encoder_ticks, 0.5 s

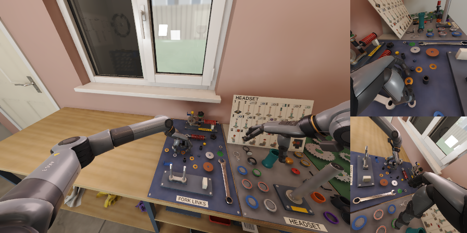R joints 1 85 16 134 97 -68 3, 466 -265 227, 0 1 -100, 75 66 1, 96, tips 17 -13 122, 29 106 123, 6 107 125, -18 107 121. L joints 58 45 -62 87 101 -58 -8, 563 32 15, -41 -15 -90, -52 85 10, 12, tips 17 -26 107, 26 -66 109, 6 -44 75, -13 -40 67. Torso joints 603. Base. Camera 137 13 568, 81 12 -58, 15 -99 0
2057,3017,2231,3569,3147,1274,2081,96,17,-13,122,29,106,123,6,107,125,-18,107,121,2707,2559,1344,3038,3197,1388,1960,12,17,-26,107,26,-66,109,6,-44,75,-13,-40,67,603,0,0,2048

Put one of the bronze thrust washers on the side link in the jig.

2057,3017,2231,3569,3147,1274,2081,96,17,-13,122,29,106,124,6,107,125,-18,107,121,2703,2554,1343,3032,3195,1390,1955,6,17,-31,107,25,-61,109,6,-44,75,-13,-40,67,603,0,0,2048
